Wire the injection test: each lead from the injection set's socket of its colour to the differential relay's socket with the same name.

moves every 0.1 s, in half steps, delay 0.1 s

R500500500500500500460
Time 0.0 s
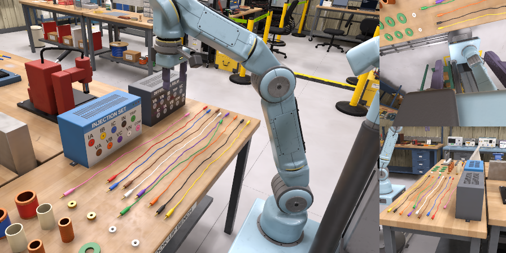C530 R491573424500600500550500587072e560564428

R490510501501494501460
R473524501501486504460
R450546504503474509460
R428566506505464511470
R415578507505456514500
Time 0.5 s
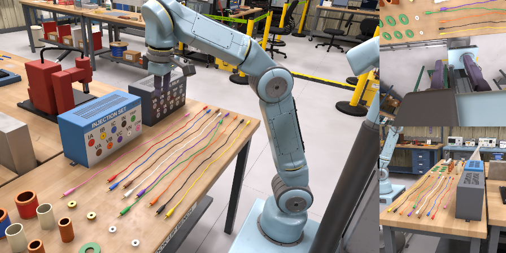C530 R481582424495600502533500594023e557565429

R409584507504452518500
R408588509503450520500
R408588509501450518500
R405588509498450518500
R407588510497450520500
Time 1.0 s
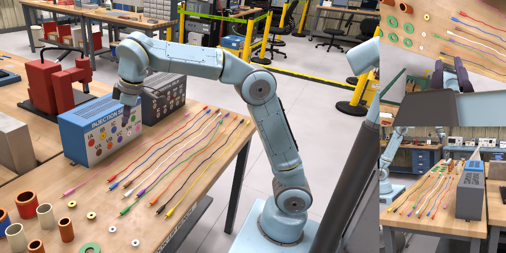C530 R456606426479598497487500599021e546570433

R409586510496450518500
R409588510496450518500
R408590511493450518500
R411588511491452517500
R412592513490454515500
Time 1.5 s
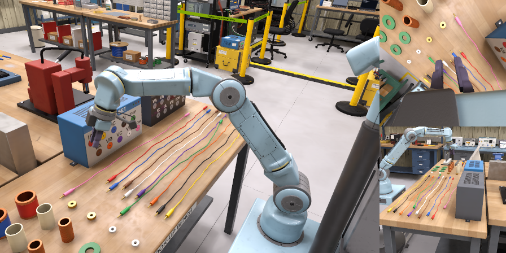C530 R432629428470593479444501583021e528585443

R416596512490456513500
R425600512491460511500
R432604510490466510500
R446602508493474507500
R462596507496484504500
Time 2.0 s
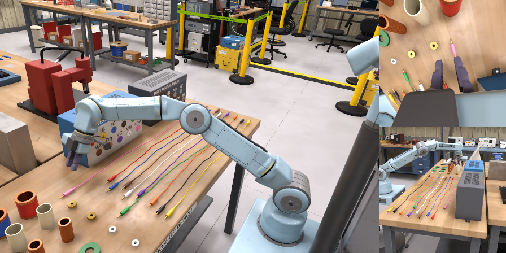C530 R413656430473588461419501559021e508613450

R479574504497492503500
R489552503
R496530501
R497514500
R499506501
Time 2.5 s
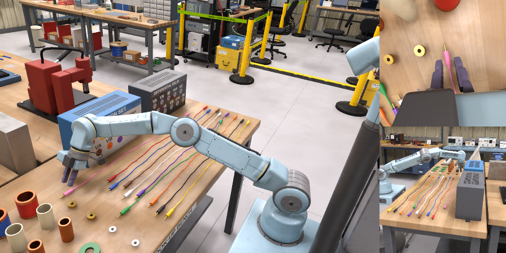C530 R409669431473587458417501556021e504621451

hold
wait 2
R500502497
R499506496
R499510496
R499512496
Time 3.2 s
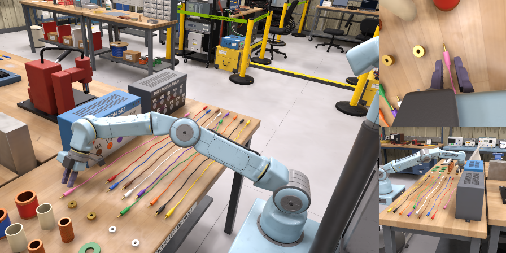C530 R409670430473587458417501556021e504622451

R499510496500498500500
R499510496
R499510496
R500510497
R500510497
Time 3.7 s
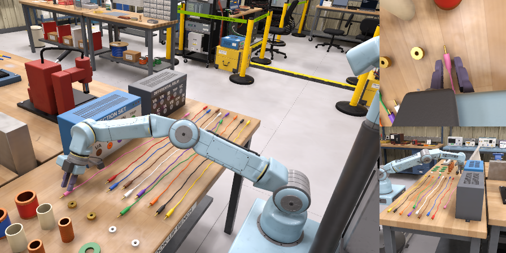C530 R409673429473587458417501555021e504623451

R500512500
R500512500
R500512500
R500510500
R501512501
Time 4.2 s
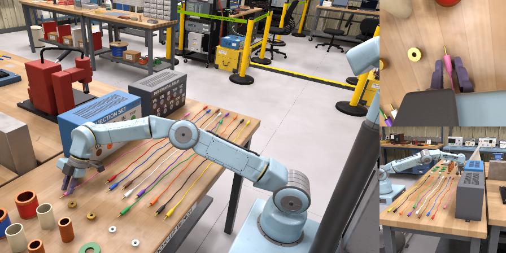C530 R409676429473587458417501555021e503624451

R501512501
R499510501
R500500500
hold
hold
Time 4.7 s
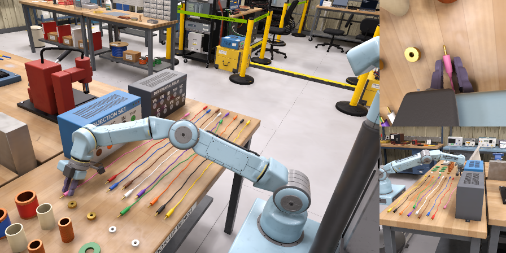C530 R409678429473587458417501555021e504624452

hold
hold
hold
R500500500500500500479
hold
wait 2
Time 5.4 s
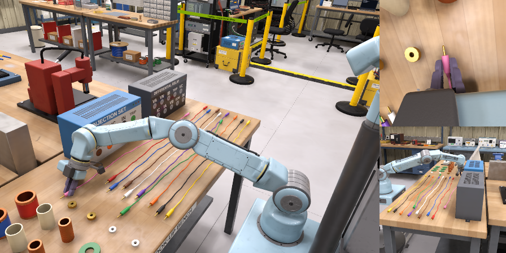C530 R409678429473587458417501555012e504624452

hold
hold
R506480497
R513454493
R528422486
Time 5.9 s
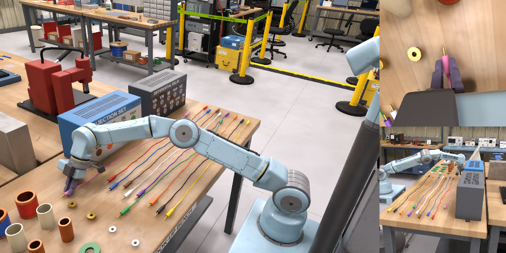C530 R410673428473587458417501555012e505620452

R544404482500502500500
R562394481500504500500
R574400481500506500500
R582408498500514500500
R587420521500522500500
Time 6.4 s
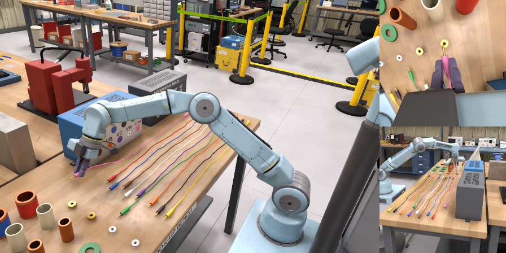C530 R428647425470587460421500561012e523592453

R580454559500534500500
R569486591500544500500
R558510614499548499500
R551520618499548499500
R546526617501548499500
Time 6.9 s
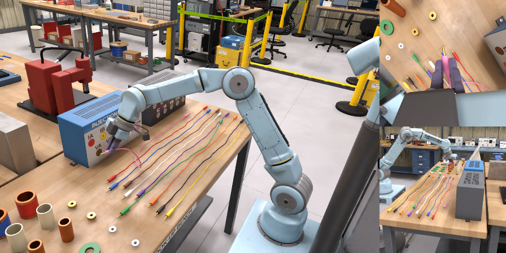C530 R445643449457587474450501587012e545576457

R548526618503548500500
R549526619500548500500
R549526619500548500500
R548526618500548500500
R548526621500550500500
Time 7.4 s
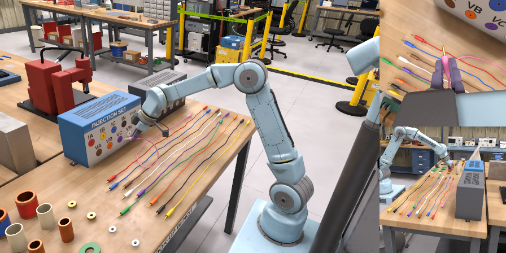C530 R458650482450587496494501600012e554572460

R549526622501550499500
R546528617501548499500
R541534617500548500500
R531542615500548500500
R499552588501538499500
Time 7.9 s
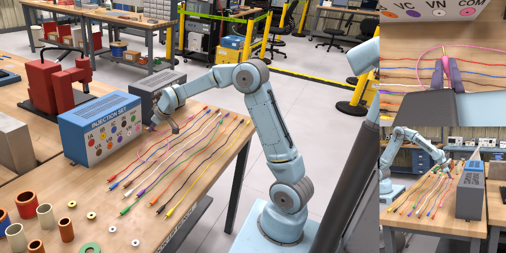C530 R469659514454587519539501592012e552575465

R471558559503528500500
R460542533503516500500
R467518521
R479504510
R489502505
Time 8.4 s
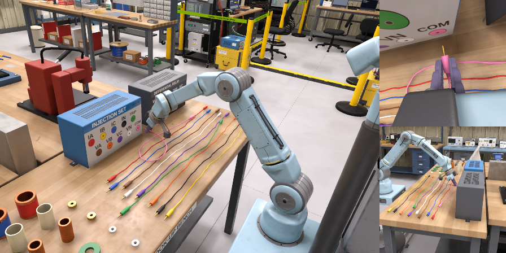C530 R462668524457587526551499586012e541584468

R496500501
hold
hold
R497500500
R493500498497500500500
R490502498
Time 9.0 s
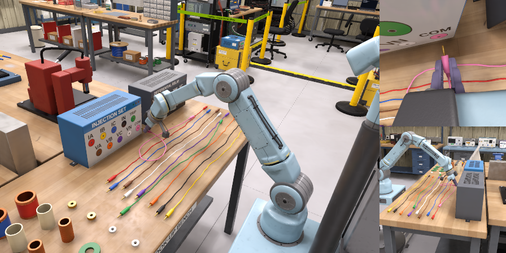C530 R461668524457587526551500586012e540585469

R490500501
R490500504
R490500507
R490502507
R490500504
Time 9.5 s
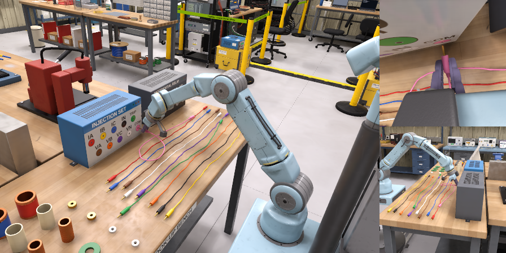C530 R458668525457587525551500586012e538587470

R490498504
R490498507
R489500505
R489500505
R487500507
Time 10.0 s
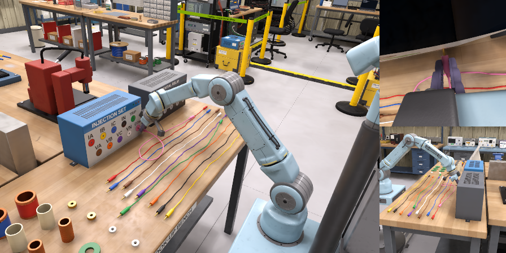C530 R456668526458587525552501586012e536589470

R486500508
R487500507
R486500508
R481500510
R480500511
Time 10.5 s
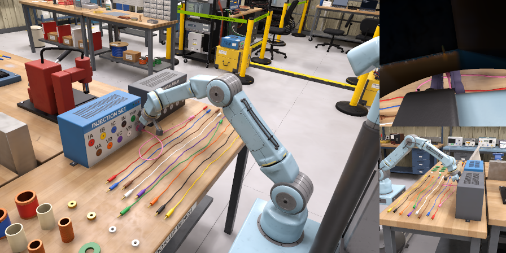C530 R454668527459588524552501586012e535591471

R479500512
R499502501500500500500
R499500501501500501500
hold
hold
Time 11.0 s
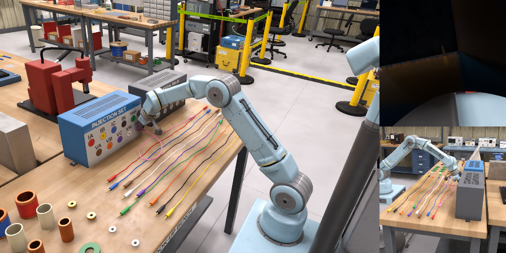C530 R453668528458588524552501586012e535591471

hold
hold
R499500499503498503500
R501498499
R503498497
hold
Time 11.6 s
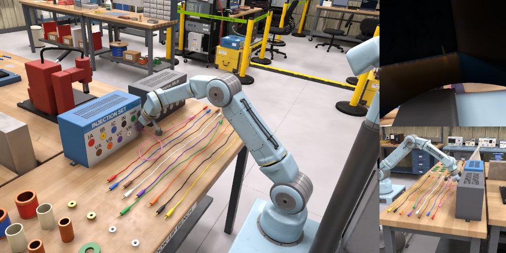C530 R453668528457587525551500586012e535590471

hold
R500500500
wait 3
R501500499500500500510
hold
hold
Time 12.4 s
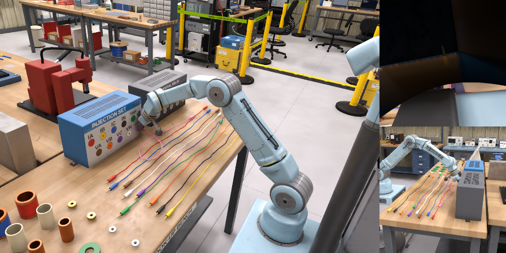C530 R453668528457587525551500586016e535590471

hold
R503494497500498500500
R513480487501492501500
R522466468503480503500
R525458440501466501500
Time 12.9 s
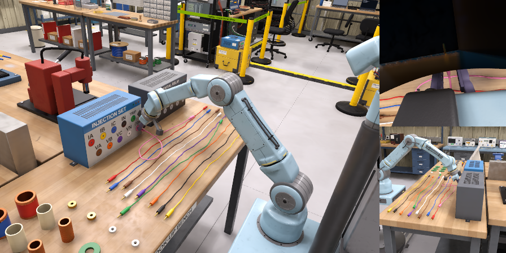C530 R455665526455586524547500588022e540586471

R522464414500454500500
R514478397501448499500
R504490387501446499500
R499498384499446499500
R497502385499446499500
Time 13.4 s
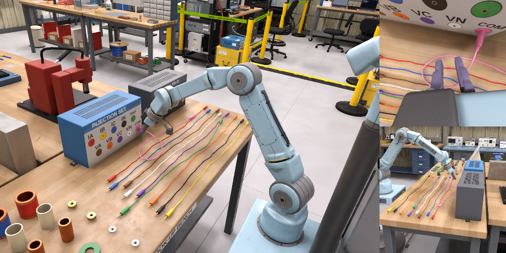C530 R460659500449586503504499600022e552577469

R497502385500446500500
R496502384500446500500
R499502387499448499500
R499502387499448499500
R499502384499446499500
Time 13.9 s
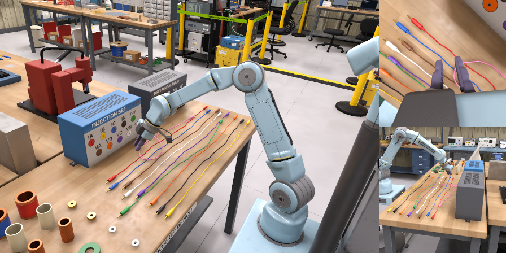C530 R460659468455587478455499589022e553577469

R499504387501446499500
R497508385501446499500
R499518392499452499500
R498536409499462499500
R499546436500476500500
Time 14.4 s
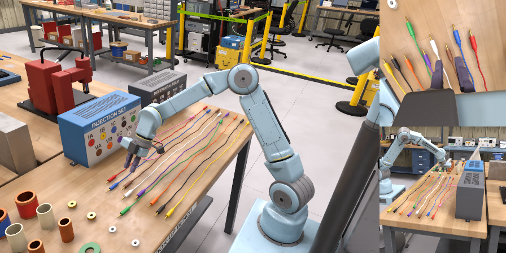C530 R460662439471587460419500558022e545581468

R501542463500488500500
R500530483
R499518496
hold
R500502500
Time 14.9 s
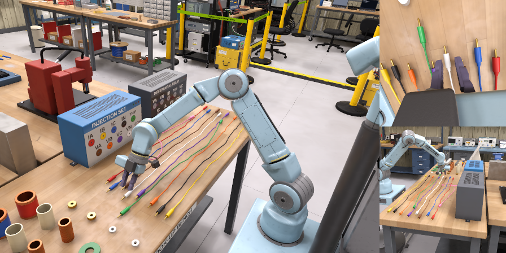C530 R460671431475587458414500551022e541584469

hold
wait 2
R501502501
R503506500499500499500
R504510499
R501512499497500500500
